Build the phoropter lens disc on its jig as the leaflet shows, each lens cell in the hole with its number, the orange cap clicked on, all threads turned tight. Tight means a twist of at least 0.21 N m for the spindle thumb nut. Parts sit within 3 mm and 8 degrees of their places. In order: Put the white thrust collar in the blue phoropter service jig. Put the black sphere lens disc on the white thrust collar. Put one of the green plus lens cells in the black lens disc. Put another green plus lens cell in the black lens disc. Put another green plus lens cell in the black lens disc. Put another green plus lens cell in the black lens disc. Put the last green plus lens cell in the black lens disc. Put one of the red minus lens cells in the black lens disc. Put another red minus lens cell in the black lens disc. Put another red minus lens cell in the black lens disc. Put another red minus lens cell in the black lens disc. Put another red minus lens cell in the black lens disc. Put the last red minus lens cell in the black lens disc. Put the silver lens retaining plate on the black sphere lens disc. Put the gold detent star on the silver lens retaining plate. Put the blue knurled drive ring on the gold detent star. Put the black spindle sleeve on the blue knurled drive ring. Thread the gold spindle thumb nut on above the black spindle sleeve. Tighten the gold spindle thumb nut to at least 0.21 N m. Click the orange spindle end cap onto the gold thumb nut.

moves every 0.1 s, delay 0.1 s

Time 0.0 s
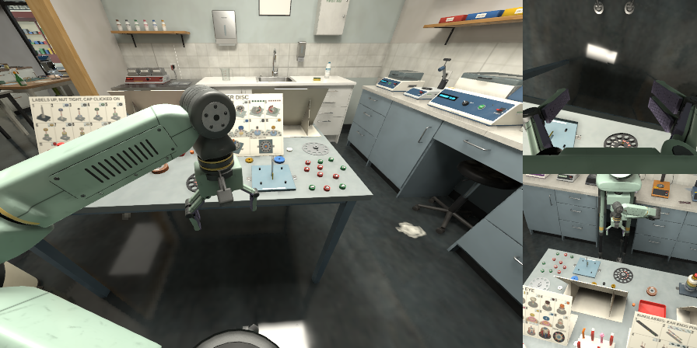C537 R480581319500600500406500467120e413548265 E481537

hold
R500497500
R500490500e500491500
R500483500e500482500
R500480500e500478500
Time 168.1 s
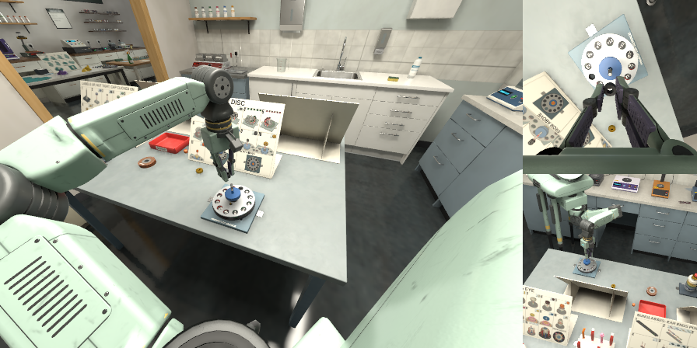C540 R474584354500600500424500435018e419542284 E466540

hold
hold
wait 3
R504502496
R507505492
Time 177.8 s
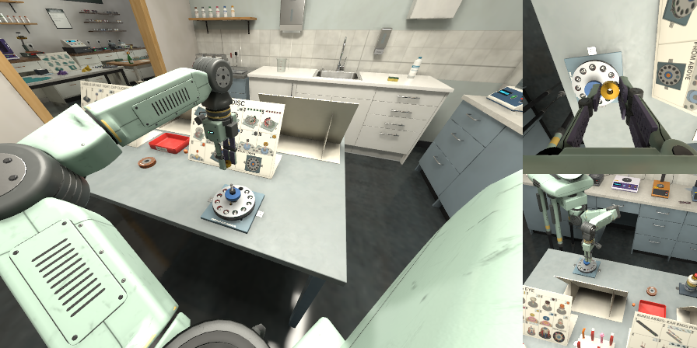C540 R474581362499600500532500595028e424538289 E466540

R517504477500465499500e495501493
R516505478499469500500e497496491
R512505482499477500500e497500495
R508504488499486499500e495509501
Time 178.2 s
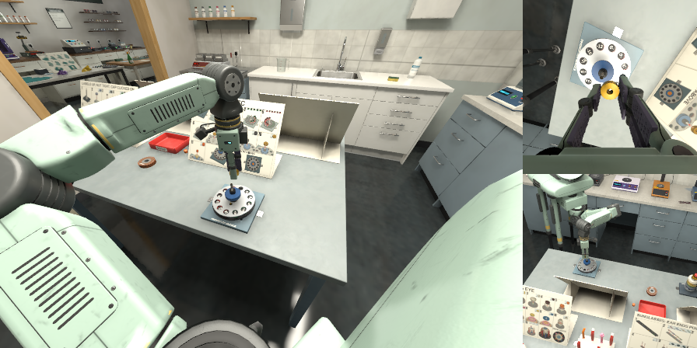C540 R481583353499600500487500599028e422538286 E466540

R504502495500494499500e496509503
hold
hold
hold
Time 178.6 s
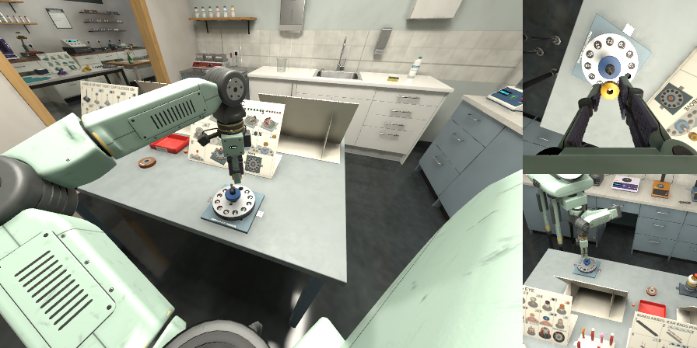C540 R482584352500600500482500598028e421541287 E466540

hold
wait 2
R494501499
R488502498
R487506498
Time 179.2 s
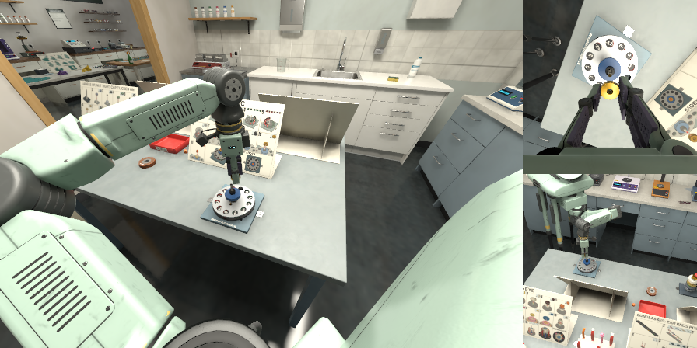C540 R479584351500600500482500598028e420541285 E466540

R490511498
R494512499
R498511500
R500512500
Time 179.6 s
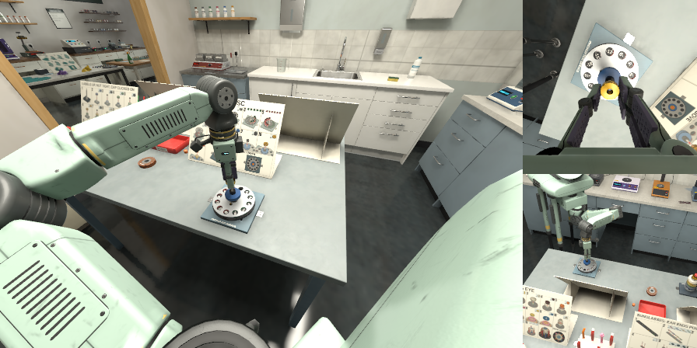C540 R476589351500600500482500598028e418544283 E466540

R500514500
R499513500
R499510500
hold
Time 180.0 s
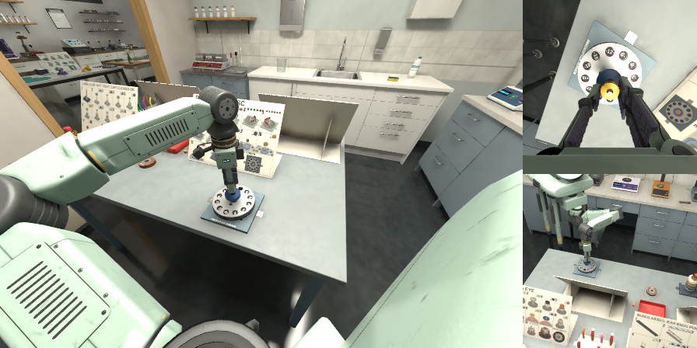C540 R477594351501600500482500598028e417546284 E466540

hold
R499501500
hold
R499501500500503501500
R499502500500522501500
